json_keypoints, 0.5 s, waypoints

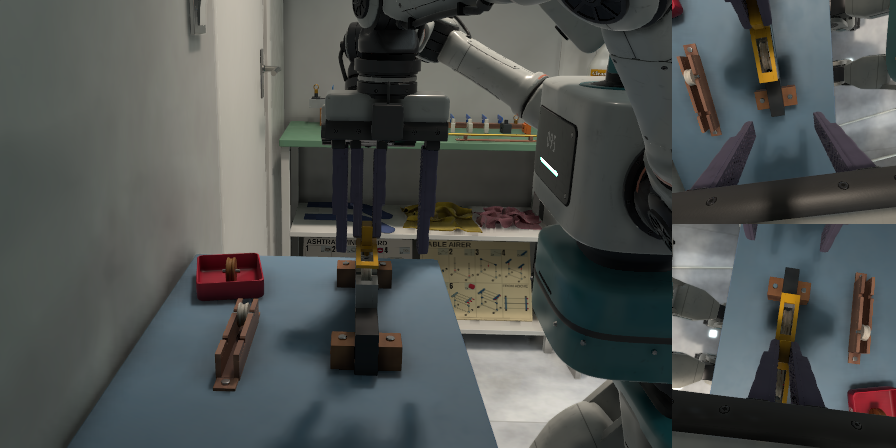R 381 5 911, -2 39 -92, 100 5 0, 14. L 359 146 943, 0 0 -100, -100 -5 0, 80. Camera 354 884 1188, 7 -95 -29, -100 -8 1
{"right": {"points": [382.7, -42.3, 1021.7, 363.7, 3.8, 911.3, 397.3, 5.5, 911.3]}, "left": {"points": [359.0, 145.3, 1062.5, 309.1, 143.1, 942.6, 408.7, 148.2, 942.5]}}

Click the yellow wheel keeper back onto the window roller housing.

{"right": {"points": [382.9, -42.6, 989.1, 370.8, 3.8, 878.7, 390.7, 4.8, 878.7]}, "left": {"points": [359.2, 145.1, 1062.6, 309.2, 142.9, 942.6, 408.8, 147.9, 942.5]}}
